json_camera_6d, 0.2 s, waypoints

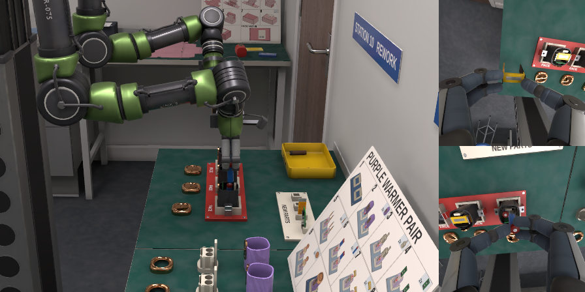R 26 51 1397, 1 93 36, 1 36 -93, 3, tips 0 -9 129, 12 10 130, -12 11 130. L -12 -119 1712, 4 93 36, 5 36 -93, 26, tips 0 22 130, 12 -21 131, -12 -21 130. Base. Camera 706, 1 -92 -39
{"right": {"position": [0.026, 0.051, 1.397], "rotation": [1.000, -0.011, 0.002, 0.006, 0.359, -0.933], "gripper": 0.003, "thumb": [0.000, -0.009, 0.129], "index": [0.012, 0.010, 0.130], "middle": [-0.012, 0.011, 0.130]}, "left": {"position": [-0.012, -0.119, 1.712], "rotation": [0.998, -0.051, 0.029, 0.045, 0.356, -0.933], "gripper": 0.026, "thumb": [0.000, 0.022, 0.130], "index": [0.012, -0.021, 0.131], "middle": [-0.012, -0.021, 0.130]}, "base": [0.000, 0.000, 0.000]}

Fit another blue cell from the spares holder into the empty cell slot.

{"right": {"position": [0.022, 0.062, 1.401], "rotation": [0.993, -0.113, -0.036, 0.000, 0.300, -0.954], "gripper": 0.000, "thumb": [0.000, -0.005, 0.126], "index": [0.012, 0.007, 0.129], "middle": [-0.012, 0.007, 0.129]}, "left": {"position": [-0.012, -0.119, 1.711], "rotation": [0.998, -0.051, 0.029, 0.045, 0.356, -0.933], "gripper": 0.012, "thumb": [0.000, -0.001, 0.114], "index": [0.012, -0.001, 0.119], "middle": [-0.012, -0.002, 0.120]}, "base": [0.000, 0.000, 0.000]}
